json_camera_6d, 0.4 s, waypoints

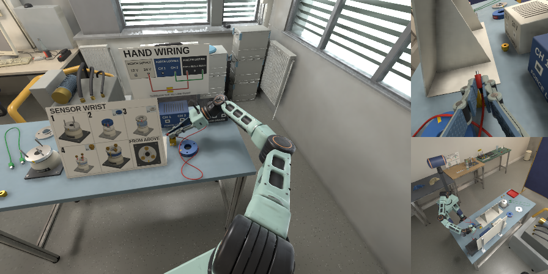R -162 -19 888, -85 49 20, -23 -68 69, 11. Base. Camera 668, 0 -71 -70
{"arm": {"position": [-0.162, -0.019, 0.888], "rotation": [-0.476, -0.542, -0.692, -0.230, -0.683, 0.693], "gripper": 0.011}, "base": [0.000, 0.000, 0.000]}

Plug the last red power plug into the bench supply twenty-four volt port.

{"arm": {"position": [-0.218, 0.002, 0.895], "rotation": [-0.698, -0.437, -0.567, -0.135, -0.697, 0.704], "gripper": 0.000}, "base": [0.000, 0.000, 0.000]}
